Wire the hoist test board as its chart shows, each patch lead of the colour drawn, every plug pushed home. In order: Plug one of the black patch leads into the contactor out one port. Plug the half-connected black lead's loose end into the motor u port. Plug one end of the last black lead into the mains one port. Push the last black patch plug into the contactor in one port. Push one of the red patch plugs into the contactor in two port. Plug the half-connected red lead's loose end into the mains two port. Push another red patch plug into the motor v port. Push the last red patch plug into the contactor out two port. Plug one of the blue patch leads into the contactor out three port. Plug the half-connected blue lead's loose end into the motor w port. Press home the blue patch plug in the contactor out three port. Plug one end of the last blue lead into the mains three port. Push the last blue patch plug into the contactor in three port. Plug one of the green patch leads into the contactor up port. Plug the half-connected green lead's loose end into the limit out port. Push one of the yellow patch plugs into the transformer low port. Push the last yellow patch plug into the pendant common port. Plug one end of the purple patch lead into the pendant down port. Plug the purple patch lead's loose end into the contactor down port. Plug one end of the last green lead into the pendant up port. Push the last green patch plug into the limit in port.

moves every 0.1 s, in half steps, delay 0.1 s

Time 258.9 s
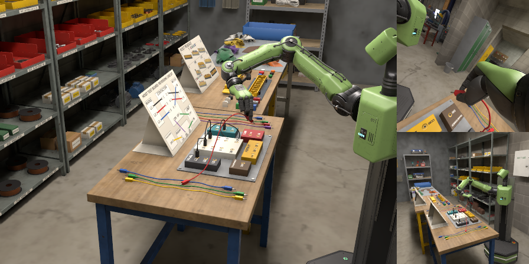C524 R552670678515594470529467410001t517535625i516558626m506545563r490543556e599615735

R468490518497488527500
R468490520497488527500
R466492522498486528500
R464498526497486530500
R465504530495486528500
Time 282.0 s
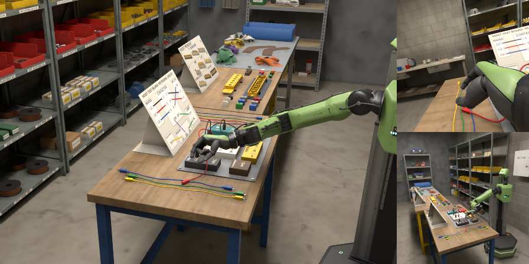C524 R502696635437559449425473561013t515527625i515566625m507544574r490540566e592689705

R496520532489528487500
R498528528489524487500
R496532524491522489500
R495538514491516489500
R494538506493510490500
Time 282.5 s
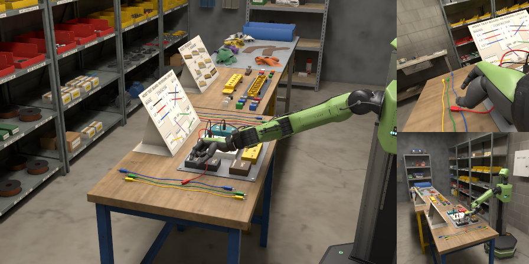C524 R501703642434562457437487577013t515527625i515566625m507544574r490540566e593693701

R496534500495504492500
R496524498
R498514498
hold
R502500500500500500500
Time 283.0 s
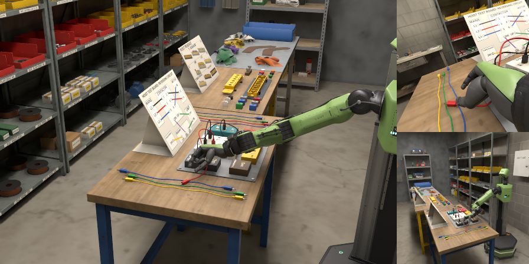C524 R500709642436563457438491578013t515527625i515566625m507544574r490540566e593695699

hold
R500500500
R498502498
R496502494498498500500
R494504492496496502500
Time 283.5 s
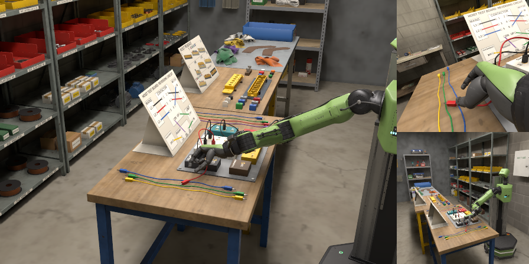C524 R499709642436563456438492578013t515527625i515566625m507544574r490540566e593696698

R494504492496496502500
R494506492496496500500
R494506492496496500500
R491506491496496500500
R491506491496496500500
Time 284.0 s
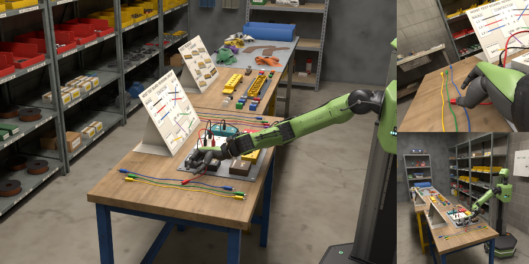C524 R497711639437561452435493576013t515527625i515566625m507544574r490540566e594697697

R491508491496496502500
R493508490496494502500
R492510493496496500500
R492510493496496500500
R494510492496498500500
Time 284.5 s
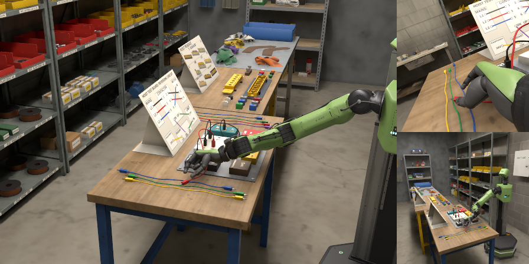C524 R495713637439559447432496573013t515527625i515566625m507544574r490540566e594698695

R494510494
R496510494498500498500
R496512496498500498500
R496512498
R496510500500500498500
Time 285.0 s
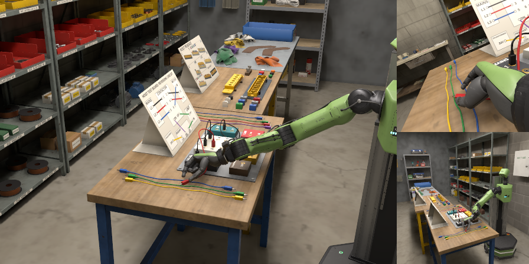C524 R494716636440558445432498573013t515527625i515566625m507544574r490540566e594699693

R498510500
R498508498500500498500
R498508498502500498500
R498506498502500498500
R500506498502500498500
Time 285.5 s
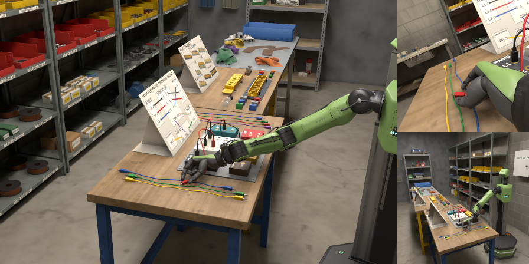C524 R493719636441560446432499573013t515527625i515566625m507544574r490540566e594700691

R500504498
R500504498502500498500
hold
R500502498
hold
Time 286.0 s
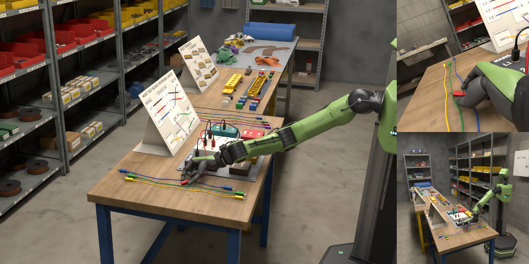C524 R493720635442561446432499573013t515528625i515566625m507544574r490540566e594700690

R500502500502500500500
R500502500t500504500i501496500
Rt499505500i500495500
R500502500500500500500t499505500i500495500
Rt499505500i500495500
Rt499505500i501495500
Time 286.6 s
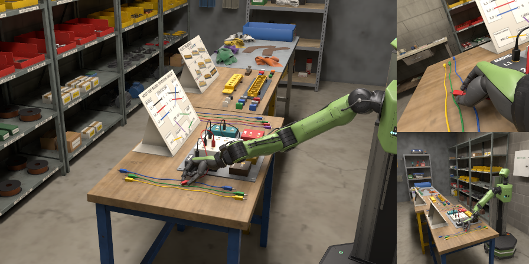C524 R493720635442562447431499573006t516532625i515562626m507544574r490540566e594700690

Rt499506500i501494500
Rt498502499i500499499
Rt499510497i501491497m500499499r500500499
Rt500518493i503483493m500500497r500500497
Rt501524490i504478490
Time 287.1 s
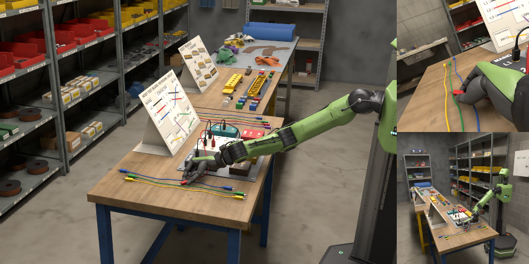C524 R493720635442562447431499573002t517534625i516558625m507544574r490540565e594700690

Rt500520492i503482492m500500497r500500497
R500498500t499512496i501488496m500500497r500500497
R500496500t499509497i499490496m500500497
R500494500498500502500i502490497m500500497r500500497
R500492500t500509497m500500497
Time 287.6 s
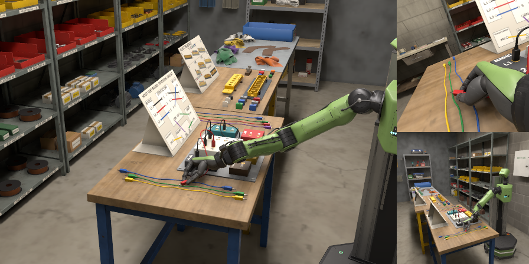C524 R493720635442562447432499573001t516535624i516558625m507544569r490541561e594700690

R500490500498500502500m500500497r500501497
R502488500
R502486502498500502500t501510497m500500497r500501498
R502486502498500504500
R502486502m500500497r500501499
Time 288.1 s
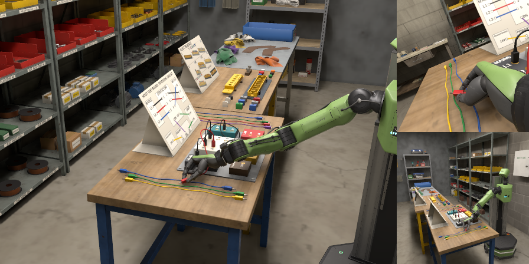C524 R493717635441559446432499573001t516535624i516558626m507544565r490542557e594699692

R502486500500500502500
R504484500500500502500
R504484502500500502500
R504484504500502502500
R504482504500502502500
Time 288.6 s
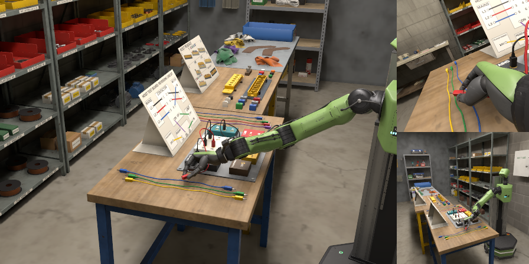C524 R494713636439558446432497573001t516535624i516558626m507544563r490543556e594698693

R506482506500502502500
R506484506502502502500t502510497m500501500r500501499
R506484506502502502500
R506482506502502502500
R508482507502502502500
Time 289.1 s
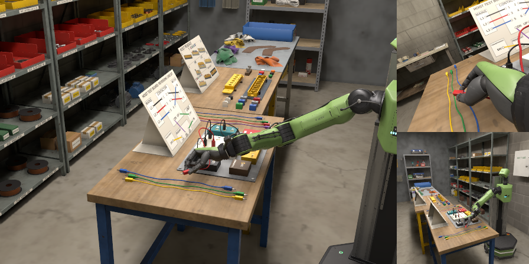C524 R495709637437558448434495575002t517535624i516558626m507545563r490543556e593696696

R508482507502502502500
R508484507502502502500
R508486505504502502500
R506490504
R504492502502502500500
